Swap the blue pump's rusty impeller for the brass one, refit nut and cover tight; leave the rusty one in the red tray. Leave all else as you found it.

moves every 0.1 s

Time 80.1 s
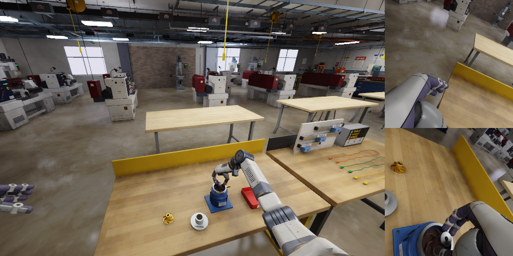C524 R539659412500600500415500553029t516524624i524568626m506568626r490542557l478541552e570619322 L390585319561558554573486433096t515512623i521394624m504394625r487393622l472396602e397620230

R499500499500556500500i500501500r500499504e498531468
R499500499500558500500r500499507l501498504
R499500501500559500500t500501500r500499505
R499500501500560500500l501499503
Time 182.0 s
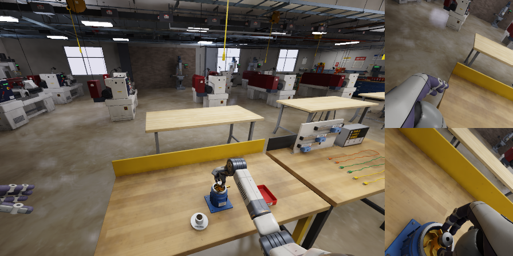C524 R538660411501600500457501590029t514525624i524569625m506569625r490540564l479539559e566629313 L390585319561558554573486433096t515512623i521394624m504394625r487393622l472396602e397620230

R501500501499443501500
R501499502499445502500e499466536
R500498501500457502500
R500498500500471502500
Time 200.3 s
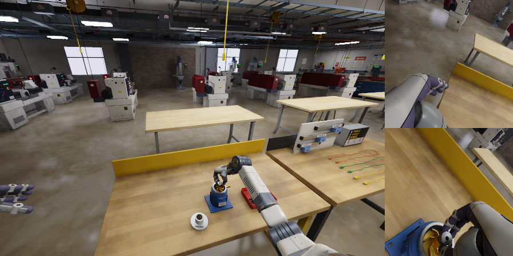C524 R539660412500600499447501585017t515530624i524563625m506562625r490540562l479540556e572624316 L390585319560558554573486433096t515512623i521394624m504394625r487393622l472396602e397620230

R499500500500556500500t502513496i499493498r500500497l501501498
R499500501500556500500t502515496i499493498m500493498r500500497l500500498
R499500501500557500500t502516495i499492497l500500498
R499500501500557499500r500501497l500500498
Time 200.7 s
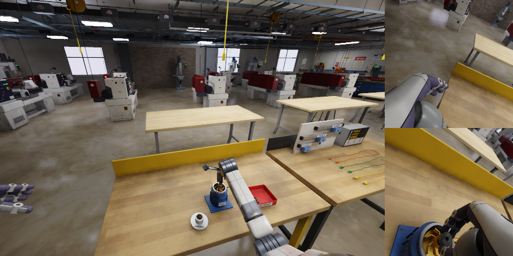C524 R539660412499600500521500598017t514530624i524562625m506561625r490540559l479540553e561632311 L390584319560558554573486433096t515512623i521394624m504394625r487393622l472396602e397620230

R499500501500556499500m500493497l500501498
R499500501500557499500
R500500501499557499500
R500500501499557499500t504517495i498494498r500501499l500501499
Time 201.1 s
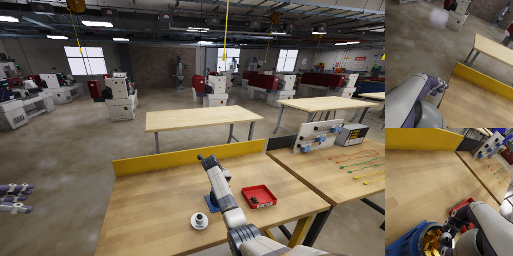C524 R539660412499600501578500562017t514530624i524562624m506561625r490541557l478541552e541630317 L390585319560558554573486433096t515512623i521394624m504394625r487393622l472396602e397620230

R500500501499556500500
R500500501499554500500
R500500501499543499500
R500500501499529499500
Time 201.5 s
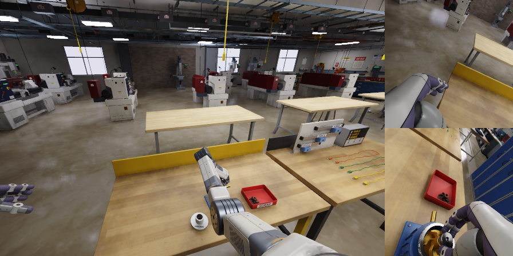C524 R539660412500600501600500493017t514530624i523562624m506561625r490542556l478542551e528614330 L390585319560558554573486433096t515512623i521394624m504394625r487393622l472396602e398620230

R500500501499515500500
hold
hold
hold
R500500501499498500500t502509498i500497499m500497499
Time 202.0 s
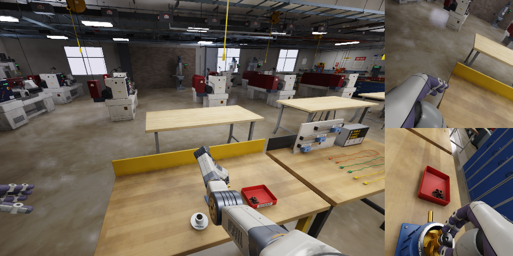C524 R539660412500600501599500484017t514530624i523562624m506561625r490542556l478542551e527609333 L390585319561558554573486433096t515512623i521394624m504394625r487393622l472396602e397620230

R500500501499494500500t500499500i500499500m500499500
R500500501500488500500t500498500i500502500m500502500
R500500501500480501500t500496500i500504500m500504500
R500500500499469501500
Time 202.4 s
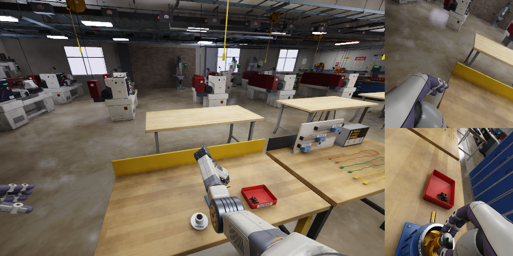C524 R539659412500600501600500499022t513527624i523564624m506564625r490542556l478542551e528615329 L390585319561558554573486433096t515512623i521394624m504394625r487393622l472396602e397620230

R500501500499459500500i500501500
R500501499500451500500i500501500m500503500r500499502l500499501
R500500499500446500500t501499500i500501501m500503500l501497503e539532469
R501499499500444500500i500502501r500499506l500499504
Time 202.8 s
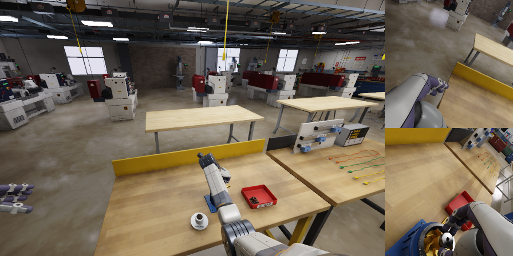C524 R539660412500600500581500558027t514525624i523566625m506567625r490541558l478541552e539629318 L390585319561558554573486433096t515512623i521394624m504394625r487393622l472396602e398620230

R500500500500442500500r500499504l500499503
R501500500500442501500t501500500i500501500l500501504
R500500501500442501500i500501500r500500502l501499505
R500499501500442501500
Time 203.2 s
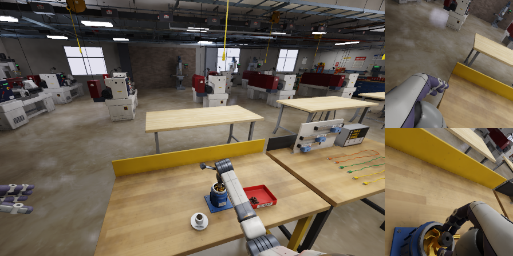C524 R538660411501600499516501599028t515525624i523568625m506568625r490540562l478540557e557633311 L390585319561558554573486433096t515512623i521394624m504394625r487393622l472396602e397620230

R500499501500442501500r500500502
R501499500500442501500r500500502
R502500501500443501500
R501500501499443502500r500500502
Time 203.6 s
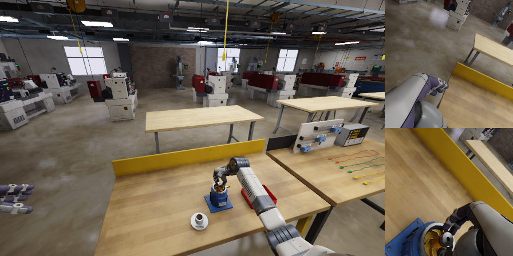C524 R538660411502600500440501580029t515525624i523568625m506568625r491540565l479539559e571625315 L390585319561558554573486433096t515512623i521394624m504394625r487393622l472396602e397620230

R501499501499446502500
R500498501500457502500
R500498501500471501500
R500499500500486501500
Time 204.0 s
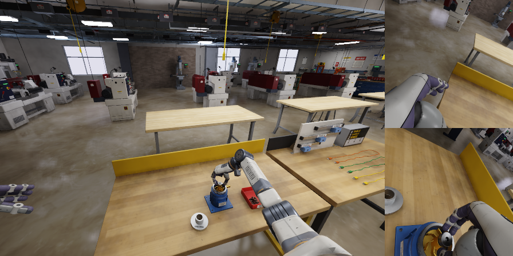C525 R538660411500600500405500532029t515525624i523568625m506568625r491540566l479539559e570614326 L390585319560559554573486433096t515512623i521394624m504394625r487393622l472396602e398620230

R501499499500495500500
R501500499
hold
hold
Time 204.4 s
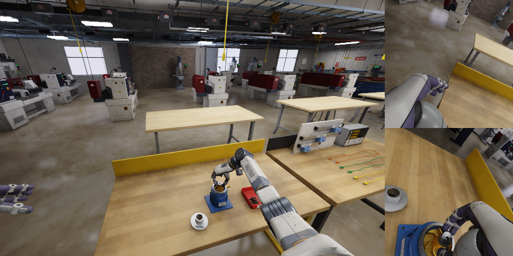C524 R539660412500600500404500528029t515525624i523568625m506568625r491540566l479539559e569613328 L390585319560558554573486433096t515512623i521394624m504394625r487393622l472396602e397620230

Rt500504500i500495500m500495500
hold
R500500500500501500500t500504500i500495500m500495500
R500500500500502500500t500504500i500494500m500495500
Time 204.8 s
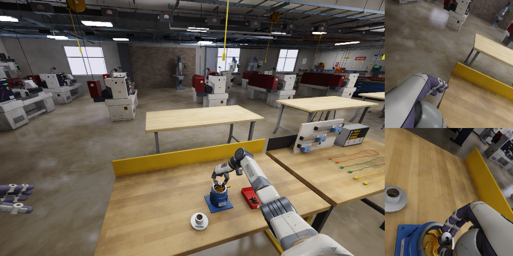C524 R539660412500600500404500528021t515528624i524564626m506564625r491540566l479539559e569613328 L390585319561558554573486433096t515512623i521394624m504394625r487393622l472396602e398620230

R500500500500504500500t500499500i500499500m500495500
R500500500500506500500t500502499i500498499m500499499
R501501500500513500500t501509498i499495498m500497498r499500498l500500499
R501501500500521500500t502516496i499493498m500495497r500500497l500500497
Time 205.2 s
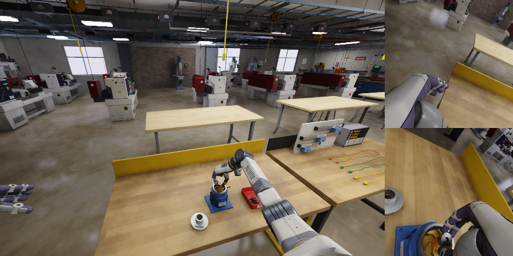C524 R539660412500600500407500537019t515528624i524563625m506562625r490540566l479539559e571615325 L390585319561558554573486433096t515512623i521394624m504394625r487393622l472396602e398620230

R501500499500532500500t502512497i499494498m500495498l501500497
R500500500500542500500i499493498m500495498r500500497e505526473
R500500500500550500500t503512497i499492498m500494498r500500497l501501497
R499500500500554500500t503514496i498491497m500493497
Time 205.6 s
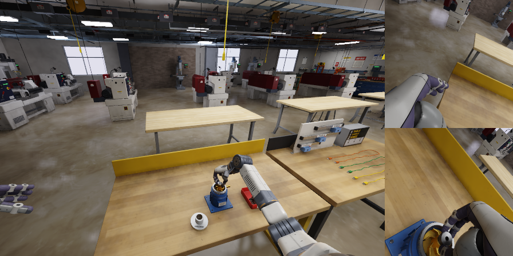C524 R539660412500600500439500579017t514530624i524563625m506562625r490540562l479539556e573624316 L390585319561558554573486433096t515512623i521394624m504394625r487393622l472396602e397620230

R499500500500557500500t503516495i498490497r500500497l500500498e477524482
R499501500500557500500m499493497r500500497l500500498
R499500500500557500500l500500498
R499500501500556499500r499501498l500501498
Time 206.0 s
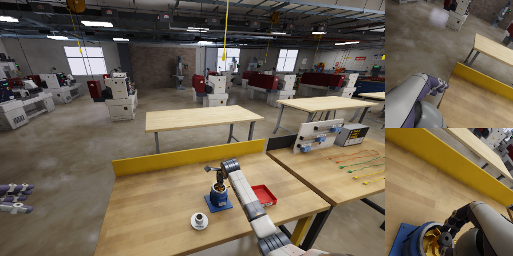C524 R539660411499600500512500599017t514530624i524563625m506561624r491540558l479540553e561632311 L390585319560558554573486433096t515512623i521394624m504394625r487393622l472396602e397620230

R499500501500556499500
R499500501500557499500
R499500501499557499500t504517495m500495498r500501499l500501499
R499500501499557499500
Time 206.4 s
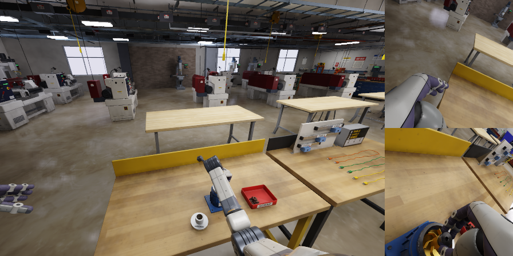C524 R539660412499600500578500563017t514530624i524562625m505560624r490541557l479541552e542630317 L390585319560558554573486433096t515512623i521394624m504394625r487393622l472396602e397620230

R500500501499557500500
R500500502499554500500r500502499
R500500502499543499500
R500500501499529499500
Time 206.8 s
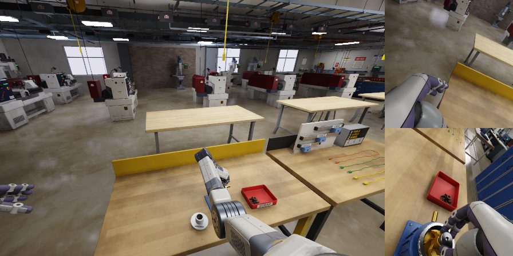C524 R539660412500600500600500497017t513530624i524562625m505561624r490543556l478541551e528614330 L390585319560558554573486433096t515512623i521394624m504394625r487393622l472396602e398620230

R500500501499515500500
hold
Rt506517495
hold
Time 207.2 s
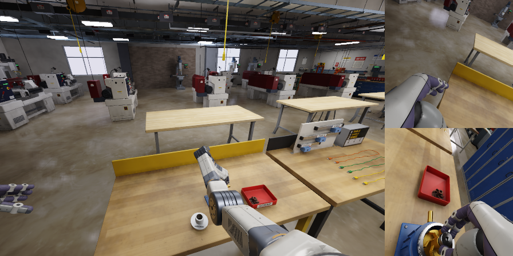C524 R539660412500600500599500484017t513530624i524562625m505561624r490543556l478541551e527609333 L390585319561558554573486433096t515512623i521394624m504394625r487393622l472396602e397620230

hold
R500500501500498500500t503509498i499495499m500497499
R500500501500495500500t499500500i500499500m500499500
R500500501499488500500t500498500i500502500m500502500
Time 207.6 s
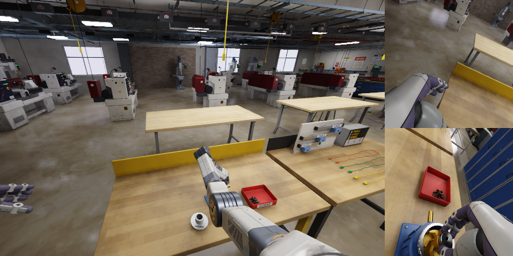C524 R539660411500600501599500485017t514529624i524562626m505561625r490543556l478541551e527610332 L390585319561558554573486433096t515512623i521394624m504394625r487393622l472396602e397620230

R500500501499480500500t500496500i500504500m500504500
R500501501499469501500t500496500i500504500m500505500
R500501500500459501500m500503500
R500500500500450500500t501500500i500503500m500503500r500499502l500499502e534538468
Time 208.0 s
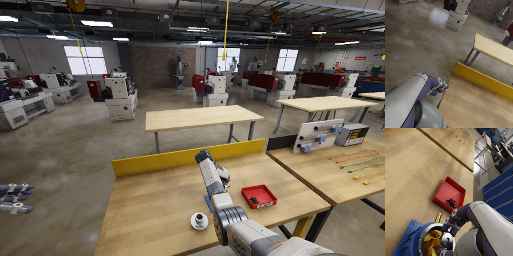C524 R539660412500600500599500517026t513525624i524566626m505565625r490543556l478541551e532622324 L390585319561558554573486433096t515512623i521394624m504394625r487393622l472396602e397620230

R501499499500445500500t501500500m501502500r500498506l500498505
R500499500500444500500m501502500r500499504l500499504
R500500500500443500500t501500500r500497504
R500500500500442501500r500498504l501499503
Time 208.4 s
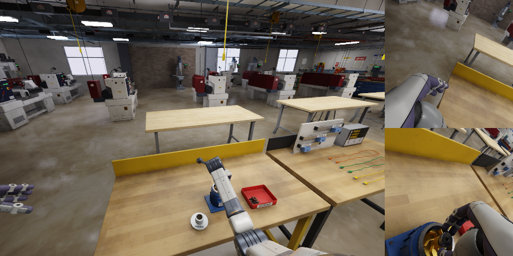C524 R538660412501600500553500585029t514525624i524569626m506568625r490541561l478540555e548632313 L390585319561558554573486433096t515512623i521394624m504394625r487393622l472396602e397620230

R500500500500442501500e552498490
R501500501500443501500l501499503
R501500501500443501500r500501502
R501499501500442502500
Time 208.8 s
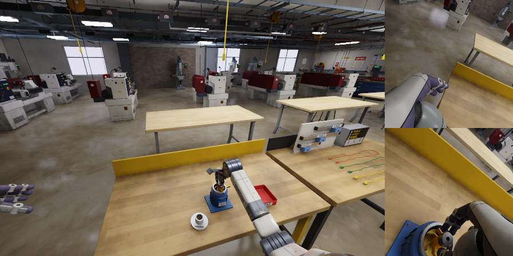C524 R538660411501600500486501599029t515525624i524569626m506568625r490539564l479539558e568629312 L390585319561558554573486433096t515512623i521394624m504394625r487393622l472396602e397620230

R500499501500443502500l500500501
R500499501500443502500e506471529
R501499501499446501500
R500498501500457501500
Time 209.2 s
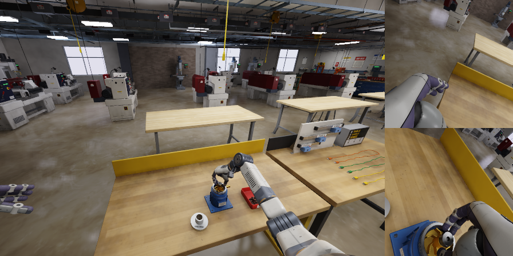C524 R538660411501600500420501559029t515525624i524569626m506568625r490540566l479539559e572618322 L390585319560558554573486433096t515512623i521394624m504394625r487393622l472396602e397620230

R500498501500471501500
R500499500500485501500
R501499500
hold
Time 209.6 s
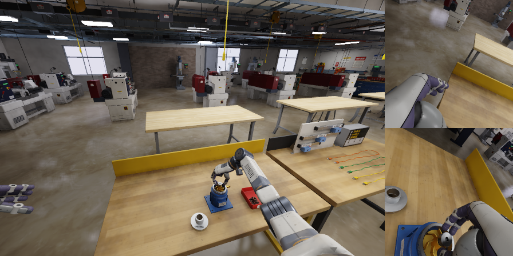C524 R539660411500600500404500527029t515525624i524569626m506568625r490540566l479539559e569612328 L390585319561558554573486433096t515512623i521394624m504394625r487393622l472396602e398620230

hold
hold
Rt500504501i499494500m500496501
R500501500500501500500
Rt500505500i500494500m500495500
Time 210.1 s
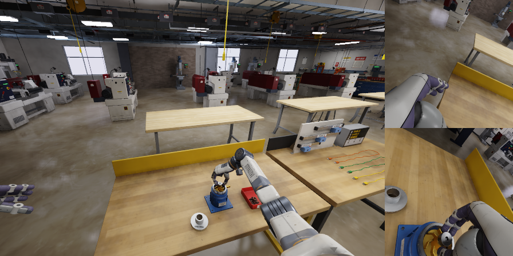C524 R539660412500600500404500528023t515527625i524565626m506566626r490540566l479539559e569613328 L390585319561558554573486433096t515512623i521394624m504394625r487393622l472396602e398620230

R500500500500502500500t500506500i500494500m500494500
R500500500500504500500t500502500i500499500m500494500
R500500500500506500500t500503499i500497499m500499499
R500501500500513500500t501510497i499495498m500498498r500500499l500500499
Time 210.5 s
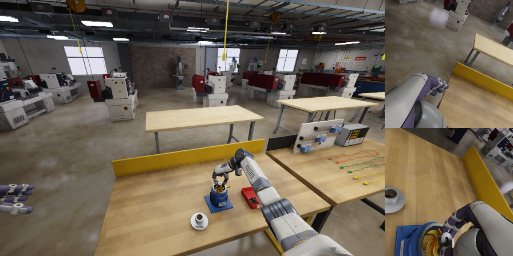C524 R539660412500600500405500533019t514528625i524563626m506562626r490540566l479539559e570614327 L390585319561558554573486433096t515512623i521394624m504394625r487393622l472396602e398620230

R500501500500521500500t502516495i499492497m500495497r500500497l501500497
R500500499500533500500t502514496
R500500500500542500500t503514496r500500497l501501497
R500500500500550500500t503514496i498492498m499494498r500500497l501500497e501526473
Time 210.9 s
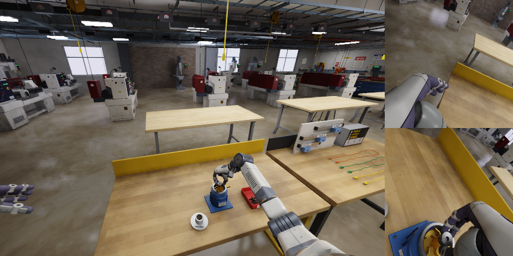C524 R538660411500600500426500568017t514530624i525562625m507562625r490540563l479539556e574621318 L390585319561558554573486433096t515512623i521394624m504394625r487393622l472396602e397620230

R500500500500554500500t504516495m499493497l500500498
R500500500500556500500t503517495i498491497r500500497l500500498
R499500501500556500500i498490497m500492497r500500497l500500498
R499500501500557500500t503517495l500501498
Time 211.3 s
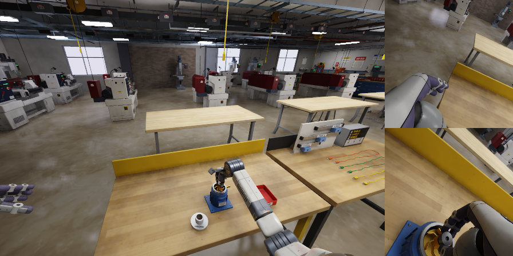C524 R539660411499600500492500600016t514530624i524562626m506562625r491540559l479539554e567630311 L390585319561558554573486433096t515512623i521394624m504394625r487393622l472396602e397620230

R500500501500556499500m500493497r499501498l500501498
R500500501499557499500
R500500501499557499500
R500500501499558499500t503518494r500501499l500501499
